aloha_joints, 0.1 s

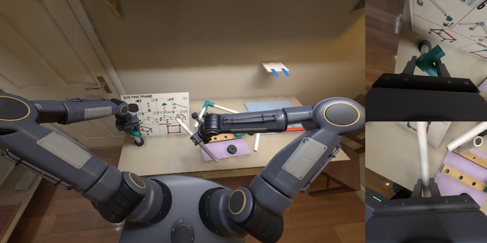R joints 21 46 63 126 -75 56 45, 362 -35 178, 19 18 -96, 70 -71 1, 20. L joints 51 27 38 113 -49 50 43, 390 343 141, 1 -1 -100, 43 -90 1, 50. Torso joints 571. Base. Camera 46 9 775, 58 7 -81, 11 -99 0
[0.885, 0.471, 0.664, 1.975, -0.850, 0.868, 0.749, 0.45, 0.361, 0.801, 1.098, 2.206, -1.310, 0.983, 0.787, 0.18, 0.571, 0.000, 0.000, 0.000]

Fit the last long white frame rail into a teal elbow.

[0.886, 0.467, 0.667, 1.975, -0.844, 0.871, 0.746, 0.36, 0.205, 0.893, 1.069, 2.176, -1.341, 0.994, 0.778, 0.00, 0.570, 0.000, 0.000, 0.000]
